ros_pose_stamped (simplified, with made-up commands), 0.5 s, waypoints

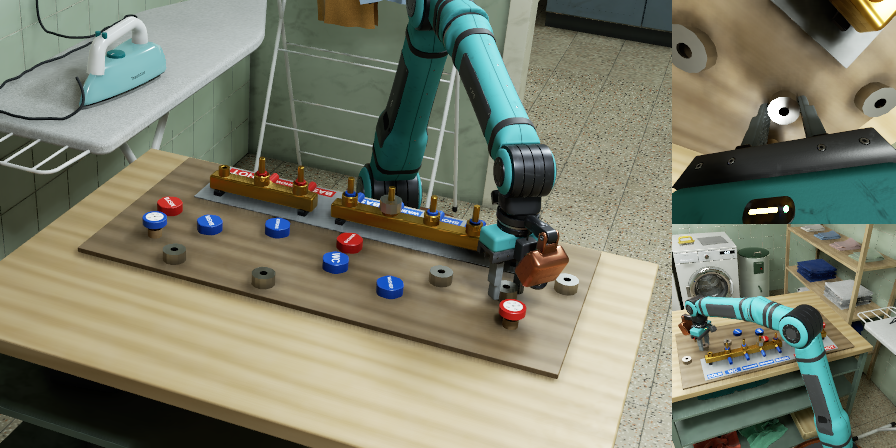R 637 512 31, -1 0 -100, -84 55 0, 39. Base. Camera 2171 1005 1004, -77 -42 -48, -50 86 6
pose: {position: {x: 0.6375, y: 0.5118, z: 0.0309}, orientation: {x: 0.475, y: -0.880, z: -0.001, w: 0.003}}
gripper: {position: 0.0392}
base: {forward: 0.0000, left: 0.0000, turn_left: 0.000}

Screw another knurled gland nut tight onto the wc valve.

pose: {position: {x: 0.6123, y: 0.4859, z: 0.0957}, orientation: {x: 0.765, y: -0.644, z: -0.002, w: 0.000}}
gripper: {position: 0.0292}
base: {forward: -0.0001, left: -0.0002, turn_left: 0.000}
